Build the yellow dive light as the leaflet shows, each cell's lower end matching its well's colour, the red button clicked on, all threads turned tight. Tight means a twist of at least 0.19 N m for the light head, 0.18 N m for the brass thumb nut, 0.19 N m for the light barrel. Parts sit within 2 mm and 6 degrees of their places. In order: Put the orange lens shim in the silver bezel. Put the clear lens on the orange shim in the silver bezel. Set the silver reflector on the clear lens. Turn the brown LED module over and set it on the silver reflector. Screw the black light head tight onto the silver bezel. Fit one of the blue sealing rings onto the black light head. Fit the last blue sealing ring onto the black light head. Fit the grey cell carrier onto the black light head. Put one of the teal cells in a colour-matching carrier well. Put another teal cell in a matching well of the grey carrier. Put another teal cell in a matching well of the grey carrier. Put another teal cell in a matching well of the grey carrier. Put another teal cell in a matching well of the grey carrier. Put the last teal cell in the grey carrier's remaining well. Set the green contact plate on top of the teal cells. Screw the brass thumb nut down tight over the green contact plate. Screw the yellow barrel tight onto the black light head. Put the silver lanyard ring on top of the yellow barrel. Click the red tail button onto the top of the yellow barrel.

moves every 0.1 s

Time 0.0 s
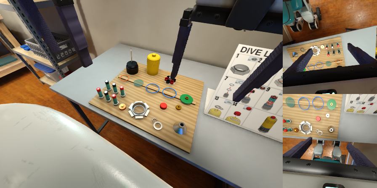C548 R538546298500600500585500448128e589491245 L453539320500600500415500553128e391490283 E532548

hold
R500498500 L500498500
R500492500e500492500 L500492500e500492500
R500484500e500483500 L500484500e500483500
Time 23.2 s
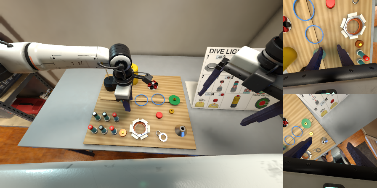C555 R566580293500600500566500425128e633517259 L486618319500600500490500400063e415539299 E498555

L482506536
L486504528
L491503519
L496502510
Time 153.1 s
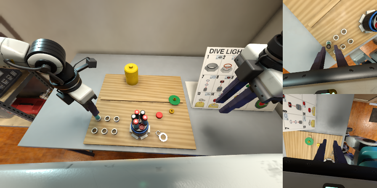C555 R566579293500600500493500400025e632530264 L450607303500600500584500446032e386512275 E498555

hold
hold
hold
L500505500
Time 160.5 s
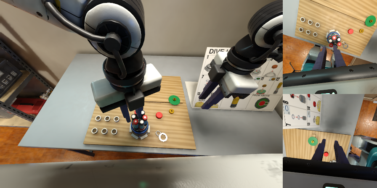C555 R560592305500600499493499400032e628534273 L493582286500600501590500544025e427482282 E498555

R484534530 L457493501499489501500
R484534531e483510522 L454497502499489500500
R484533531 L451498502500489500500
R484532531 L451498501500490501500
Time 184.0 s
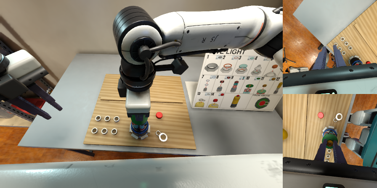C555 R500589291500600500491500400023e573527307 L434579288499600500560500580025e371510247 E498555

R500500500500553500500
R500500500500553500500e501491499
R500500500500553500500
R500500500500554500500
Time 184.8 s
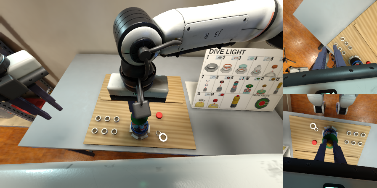C555 R500589291500600500401500516023e574521306 L434579288499600500560500580025e371510247 E498555

R500500500500553500500
R500500500500551500500e501490498
R500500500500540500500
R500500500500527500511
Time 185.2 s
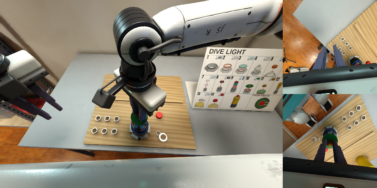C555 R500589291500600500437500578023e574517306 L434579288499600500560500580025e371510247 E498555

R500500500500514500500
hold
hold
R500500500500496500500
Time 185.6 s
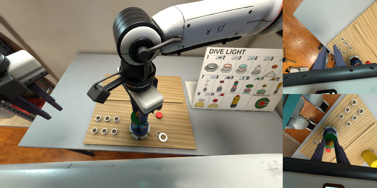C555 R500589291500600500448500585034e573517305 L434579288499600500560500580025e371510247 E498555

R500500500500477500500
R500500500500457500500
R500500500500448500500
R500500500500447500500
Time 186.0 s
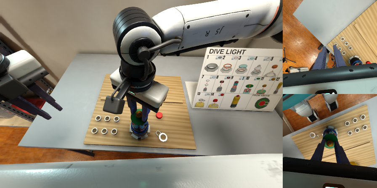C555 R500589291500600500411500545034e573519306 L434579288499600500560500580025e371510247 E498555

R500500500500447500500
R500500500500447500500
R500500500500447500500
R500501500500447500500
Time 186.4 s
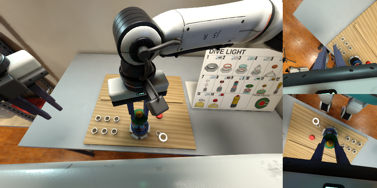C555 R500589291501600500406500466034e573523307 L434579288499600500560500580025e371510247 E498555

R500500500500447500500
R500500500500447500500
R500500500500447500500
R500500500500447501500
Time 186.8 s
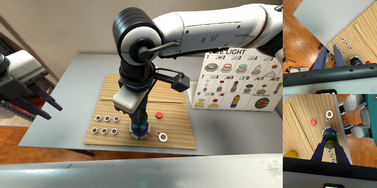C555 R500589291500600500461500408034e573526307 L434579288499600500560500580025e371510247 E498555

R500500500500447500500
R500500501500447500500e500501500
R500500501500447500500
R500500500500447500500
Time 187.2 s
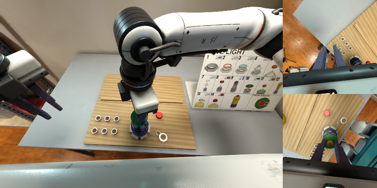C555 R500589291500600500540500409034e573528307 L434579288499600500560500580025e371510247 E498555

R500500499500447500500
R500500500500447500500
R500500500500447500500
R500500500500447500500
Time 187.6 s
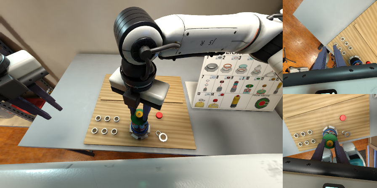C555 R500589291500600500594500467034e573531307 L434579288499600500560500580025e371510247 E498555

R500500500501447500500
R500500500501447500500
R500500500500447500500
R500500500500447500500
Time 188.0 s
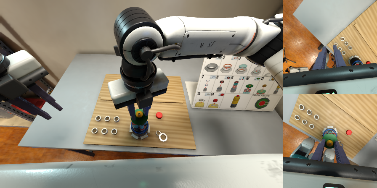C555 R500589291500600500588500547034e573533308 L434579288499600500560500580025e371510247 E498555

R500500500500447500500
R500501500500449500500
R500501500501460500500
R500500500501473500500
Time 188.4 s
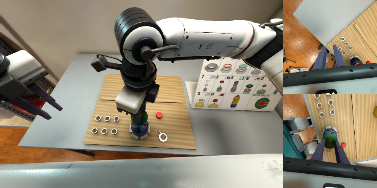C555 R500590291499600500535500594034e573535308 L434579288499600500560500580025e371510247 E498555

R500499500500486499500
hold
hold
R500501500500500500478
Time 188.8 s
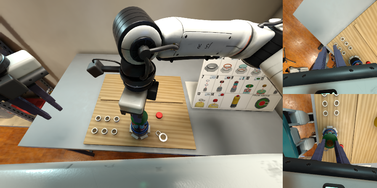C555 R500589291500600500523500597034e572535308 L434579288499600500560500580025e371510247 E498555

hold
R500500500
hold
hold
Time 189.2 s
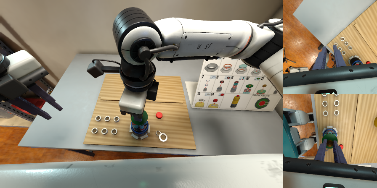C555 R500590291500600500522500597023e572535308 L434579288499600500560500580025e371510247 E498555

hold
hold
hold
R500500500500523500500
R500500500500546500500
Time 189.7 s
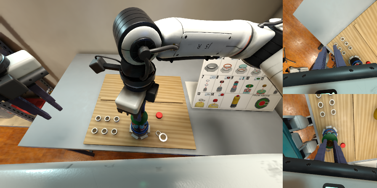C555 R500590291500600500545500589023e572535308 L434579288499600500560500580025e371510247 E498555

R500500500500553500500
R500500500500553500500
R500500500500553500500
R500500500500553500500
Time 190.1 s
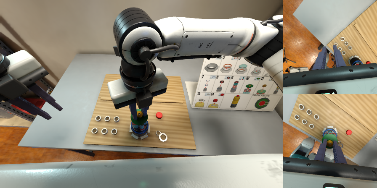C555 R500590291500600500596500528023e573533308 L434579288499600500560500580025e371510247 E498555

R500500500500553500500e503493500
R500500500500553500500
R500500500500553500500 L500501500
R500500500500553500500
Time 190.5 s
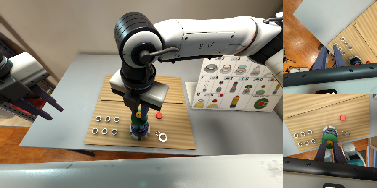C555 R500591291500600500586500449023e573532308 L433580288499600500560500580025e371511247 E498555

R500500500500553500500
R500500500500553500500
R500500500500553500500e501492499
R500500500500554500500
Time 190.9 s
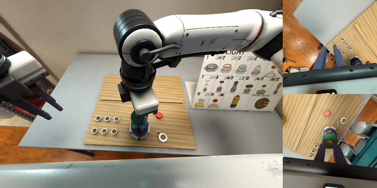C555 R500589291500600500522500402023e573528307 L434579288500600500560500580025e371510247 E498555

R500500500500554500500
R500500500500553500500
R500500500500553500500
R500500500500553500500
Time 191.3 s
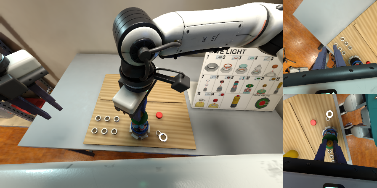C555 R500589291500600500443500418023e573525307 L434579288499600500560500580025e371510247 E498555

R500500500500553500500 L500500500
R500500500500553500500
R500500500500553500500
R500500500500553501500
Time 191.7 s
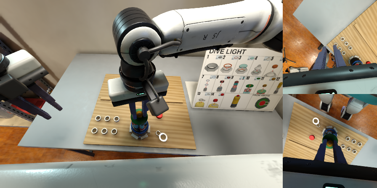C555 R500589291500600500401500485023e573523307 L434579288499600500560500580025e371510247 E498555

R500500500500553501500
R500500500500553500500e500489498
R500500500500553500500
R500500500500551500500
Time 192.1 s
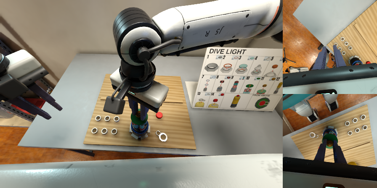C555 R500590291500600500421500562023e574519306 L434579288499600500560500580025e371510247 E498555

R500500500500540500500
R500500500500527500511
R500500500500514500500
hold
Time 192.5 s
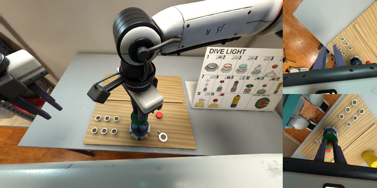C555 R500590291501600500447500585023e573517305 L434579288499600500560500580025e371510247 E498555

hold
hold
hold
R500500500500496501500
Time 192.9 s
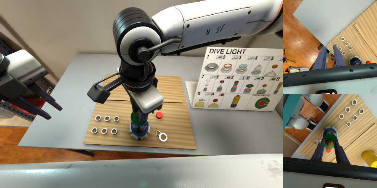C555 R500590291500600500446500584034e573517305 L434579288499600500560500580025e371510247 E498555

R500500500500477500500
R500500500500457500500
R500500500500449500500
R500500500500447500500
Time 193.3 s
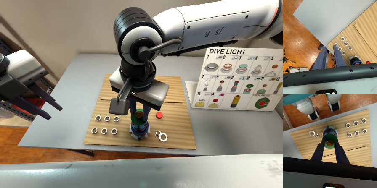C555 R500589291500600500411500545034e574520306 L434579288499600500560500580025e371510247 E498555

R500500500500447500500
R500500500501447500500
R500500500501447500500
R500500500500447500500
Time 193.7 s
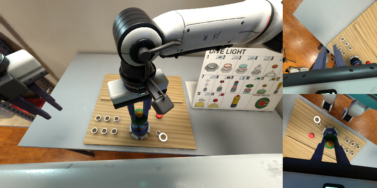C555 R500589291500600500410501456034e573523307 L433579288499600500560500580025e371510247 E498555

R500500500500447500500
R500500501500447500500
R500500500500447500500
R500500500500447500500
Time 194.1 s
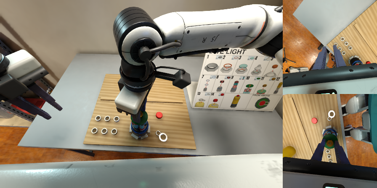C555 R500589291500600500471500404034e573526307 L433579288499600500560500580025e371510247 E498555

R500500500500447500500
R500500500500447500500
R500500500500447500500
R500500500500447500500e499501500
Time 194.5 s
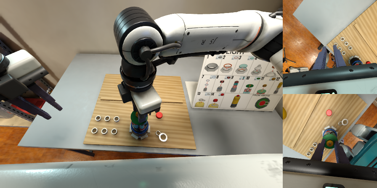C555 R500589291500600500550500413034e573529307 L433579288499600500560500580025e371510247 E498555

R500500500500447500500
R500500500500447500500
R500501500500447500500
R500500501501447500500
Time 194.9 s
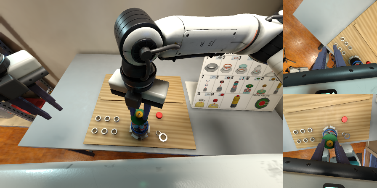C555 R500590291500600500597500477034e573531307 L433579288499600500560500580025e371510247 E498555

R500500500501447500500
R500500499500447500500
R500500500500447499500
R500500501500447499500
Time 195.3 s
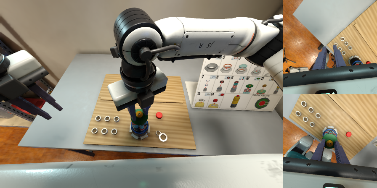C555 R500590291500600500583500556034e573533308 L433579288499600500560500580025e371510247 E498555

R499500500500447500500
R500500500500449500500
R501500500500460500500
R500500500501473500500
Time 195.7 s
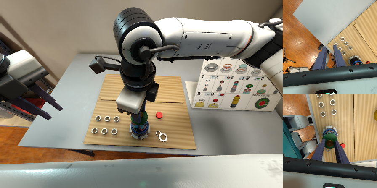C555 R500590291500600499530500595034e572535308 L433579288499600500560500580025e371510247 E498555

R500500500501486500500
hold
hold
R500500500500501500478
hold
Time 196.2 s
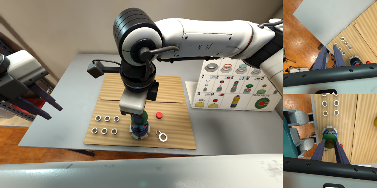C555 R500590291500600500523500597034e572535308 L433579288499600500560500580025e371510247 E498555

hold
hold
hold
hold
R500500500500523500500
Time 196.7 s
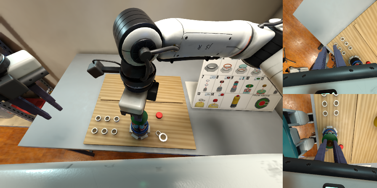C555 R500590291500600500523500597023e572535308 L433579288499600500560500580025e371510247 E498555

R500500500500545500500
R500500500500552500500
R500500500499553500500
R500500500500553501500
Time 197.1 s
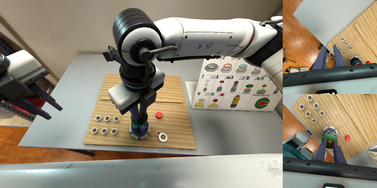C555 R500590291500600500583500556023e572533308 L433579288499600500560500580025e371510247 E498555

R500500500500553501500
R500500500499553500500e503493500
R500500500499553500500 Le500501500
R500500500500553501500
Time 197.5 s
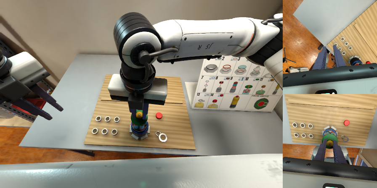C555 R500590291500600500597500478023e573532308 L433580288499600500560500580025e371511247 E498555

R500500500500553500500
R500500500500554500500
R500500500500554501500e502492499
R500500500500553501500
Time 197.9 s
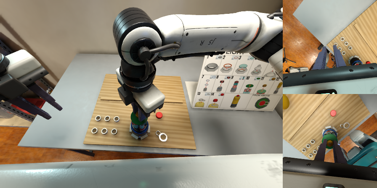C555 R500590291500600500550500413023e573529307 L433579288499600500560500580025e371510247 E498555

R500500500500553500500
R500500500500553500500
R500500500500553500500
R500500500500553500500
